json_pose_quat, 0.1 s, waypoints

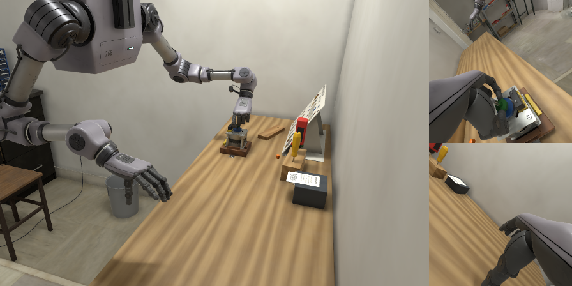R 323 -291 177, 35 -8 -93, 93 13 34, 96, tips 15 -12 123, 26 105 124, 5 106 125, -16 106 122, -40 102 103. L 385 439 122, -1 6 -100, -1 100 6, 11, tips 15 -27 108, 22 -62 109, 5 -44 67, -12 -41 59, -27 -38 54. Base. Camera 698 -911 658, -27 87 -41, 95 31 3
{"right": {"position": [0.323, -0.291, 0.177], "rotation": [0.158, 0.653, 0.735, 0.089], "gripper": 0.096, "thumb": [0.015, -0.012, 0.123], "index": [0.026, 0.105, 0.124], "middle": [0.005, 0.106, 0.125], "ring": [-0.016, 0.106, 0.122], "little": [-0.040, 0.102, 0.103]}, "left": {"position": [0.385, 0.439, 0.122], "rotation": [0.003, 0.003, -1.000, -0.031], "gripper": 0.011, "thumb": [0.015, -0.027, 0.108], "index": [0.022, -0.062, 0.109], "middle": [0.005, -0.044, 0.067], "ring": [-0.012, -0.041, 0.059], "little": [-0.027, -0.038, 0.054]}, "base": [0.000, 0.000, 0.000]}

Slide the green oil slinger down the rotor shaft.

{"right": {"rotation": [0.157, 0.654, 0.734, 0.092]}, "left": {"position": [0.386, 0.439, 0.117], "rotation": [0.001, 0.003, -1.000, -0.028], "gripper": 0.000, "thumb": [0.016, -0.029, 0.107], "index": [0.022, -0.059, 0.108], "ring": [-0.011, -0.041, 0.059], "little": [-0.027, -0.038, 0.055]}}
